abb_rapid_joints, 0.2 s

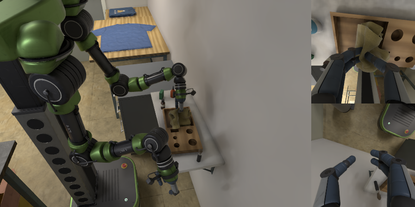R joints 21 -9 132 -26 -91 -145, 379 -389 122, 0 0 -100, -43 90 0, 35, tips 0 -27 145, 12 25 147, -12 25 147. L joints -11 18 96 41 -103 111, 547 54 101, 0 0 -100, -8 -100 0, 1, tips 0 12 143, 12 -6 145, -12 -6 145. Torso joints 608. Base. Camera 290 -752 904, 11 74 -67, 99 -17 -2
T_ROB_R: MoveAbsJ [21.2,-9.1,131.7,-26.2,-91.0,-144.9], vmax, fine, tool0;
T_ROB_R: g_MoveTo 34.8;
T_ROB_R: Set_thumb [0.0,-26.5,145.3];
T_ROB_R: Set_index [11.5,25.3,146.5];
T_ROB_R: Set_middle [-11.5,25.5,146.9];
T_ROB_L: MoveAbsJ [-11.4,17.8,95.5,41.0,-103.2,110.6], vmax, fine, tool0;
T_ROB_L: g_MoveTo 0.8;
T_ROB_L: Set_thumb [0.0,11.5,143.3];
T_ROB_L: Set_index [11.5,-6.5,145.4];
T_ROB_L: Set_middle [-11.5,-6.2,145.4];
Set_torso [608.1];
Set_base [0.0,0.0,0.0];

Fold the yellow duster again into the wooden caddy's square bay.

T_ROB_R: g_MoveTo 35.1;
T_ROB_R: Set_thumb [0.0,-26.9,145.1];
T_ROB_R: Set_index [11.5,25.0,146.5];
T_ROB_R: Set_middle [-11.5,25.6,147.0];
T_ROB_L: MoveAbsJ [-8.3,16.1,92.5,40.8,-101.6,105.0], vmax, fine, tool0;
T_ROB_L: g_MoveTo 0.0;
T_ROB_L: Set_thumb [0.0,-11.8,130.6];
T_ROB_L: Set_index [11.5,11.9,136.1];
T_ROB_L: Set_middle [-11.5,12.8,136.0];
Set_base [0.1,-0.2,0.0];
